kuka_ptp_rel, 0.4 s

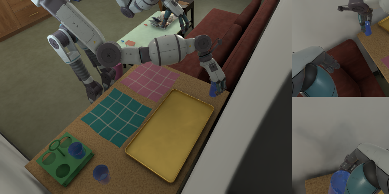R joints 61 2 -41 62 -7 -78 88, 907 0 70, 20 17 -96, 68 -73 1, 48, tips 21 21 153, 30 89 155, 6 89 154. L joints 22 28 -7 134 20 -97 24, 550 241 197, 0 0 -100, -100 0 0, 119, tips 21 14 152, 30 -130 154, 6 -130 154. Torso joints 525. Base. Camera 898 -771 811, -31 56 -77, 89 46 -2

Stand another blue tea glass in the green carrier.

R: PTP_REL {A1 0.19, A2 0.81, A3 0.97, A4 4.13, A5 0.49, A6 -3.75, A7 -1.46}
R: GRIP(33.2)
L: PTP_REL {A1 -0.05, A2 0.00, A3 -0.03, A4 0.08, A5 -0.05, A6 -0.02, A7 0.03}
